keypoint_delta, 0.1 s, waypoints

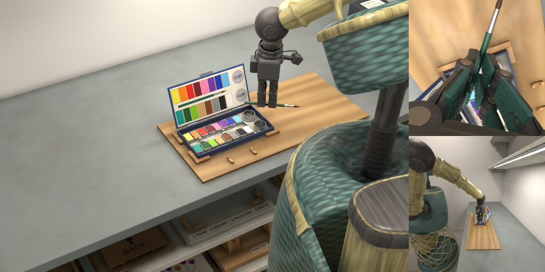R 163 980 1324, 1 100 1, -15 1 -99, 7. Camera 1827, 0 64 77, 100 1 0

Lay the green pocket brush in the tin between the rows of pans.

R442500471493500493507500507
